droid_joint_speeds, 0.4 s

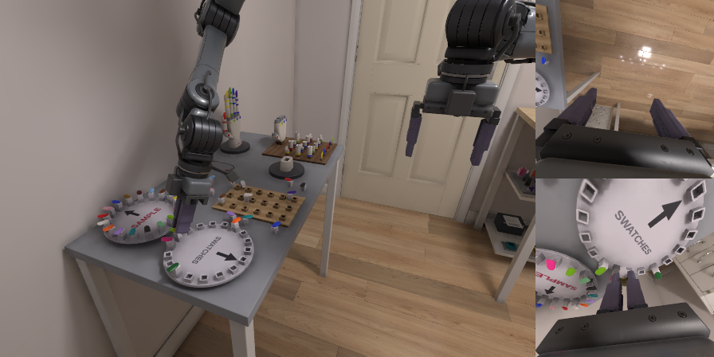R joints -8 40 -28 88 -16 -51 86, 371 -379 84, 30 -19 -93, 54 84 0, 13. L joints -3 32 -66 130 45 -103 25, 202 100 265, 0 0 -100, 0 100 0, 94. Torso joints 743. Base. Camera 772 13 477, -81 -36 -47, -40 92 -2

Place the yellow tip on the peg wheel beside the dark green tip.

[0.34, -0.12, -0.35, -0.30, 0.53, 0.06, -0.26, 1.00, 0.00, 0.00, 0.00, 0.00, 0.00, 0.00, 0.00, 0.00, 0.002, 0.000, 0.000, 0.000]
